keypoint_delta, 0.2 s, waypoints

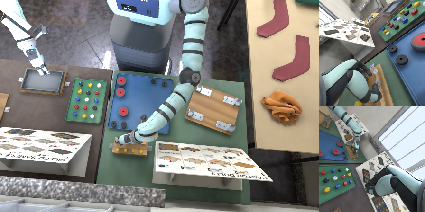R -420 847 430, 6 98 -16, 37 -18 -91, 0, tips 12 34 104, 18 42 105, 4 41 105. L -91 1034 176, 0 100 0, 97 0 23, 14, tips 14 -21 91, 14 -58 91, 5 -36 62. Base. Camera 1065, 6 94 32, 100 -6 0

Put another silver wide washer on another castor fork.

R500500500t500504499i500497499m500499500 L501510500505501501496501498t500500501i500500501m500499499 B500500500
